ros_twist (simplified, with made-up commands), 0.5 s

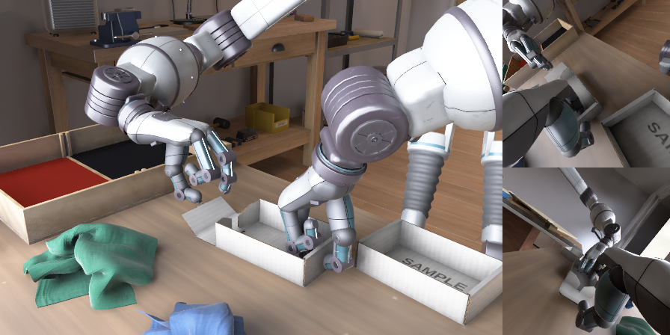R 595 -377 50, 15 48 -86, 22 84 50, 33, tips 23 21 138, 23 95 140, 9 54 93. L 656 -170 4, 10 20 -97, 44 87 22, 0, tips 25 -43 133, 28 -68 133, 8 -56 78. Camera 1245 -22 401, -85 -37 -38, -40 92 0

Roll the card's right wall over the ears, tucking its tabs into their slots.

right_twist: {linear: {x: -0.002, y: -0.013, z: -0.052}, angular: {x: -0.04, y: 0.01, z: 0.00}}
right_gripper: {position: 0.027}
right_thumb: {thumb_x: 0.002, thumb_y: 0.008, thumb_z: -0.003}
right_index: {index_x: 0.003, index_y: -0.010, index_z: -0.006}
right_middle: {middle_x: 0.000, middle_y: 0.001, middle_z: -0.003}
left_twist: {linear: {x: -0.001, y: -0.001, z: 0.000}, angular: {x: 0.00, y: 0.00, z: 0.00}}
left_gripper: {position: 0.000}
left_thumb: {thumb_x: 0.000, thumb_y: 0.000, thumb_z: 0.000}
left_index: {index_x: 0.000, index_y: 0.000, index_z: 0.000}
left_middle: {middle_x: 0.000, middle_y: 0.000, middle_z: 0.000}
